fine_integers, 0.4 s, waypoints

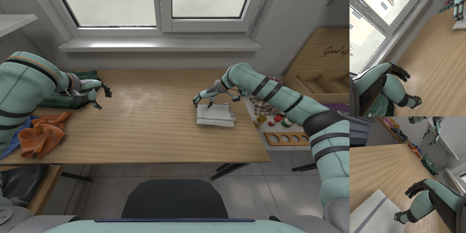R 503 -140 936, 0 2 -100, 7 100 2, 49, tips 13 9 105, 18 70 105, 4 70 105. L 429 269 1052, 0 0 -100, -98 20 0, 50, tips 13 -8 104, 18 -71 105, 4 -71 106. Base. Head 0 49. Camera 123 0 1381, 58 0 -82, 0 -100 0
50301,-14039,93624,-1088,-31354,-307,4856,1266,901,10466,1765,6991,10541,368,7043,10489,42879,26941,105207,-19807,24373,13,5017,1273,-788,10427,1761,-7059,10524,363,-7072,10556,0,0,0,-9,8513

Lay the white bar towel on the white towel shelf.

50023,-12671,89405,-1083,-31284,1822,4363,1272,1095,10471,1762,6745,10543,368,6850,10489,42904,26984,105189,-19810,24380,4,4992,1273,-813,10419,1758,-7052,10502,366,-7067,10561,0,-1,-1,-30,8506
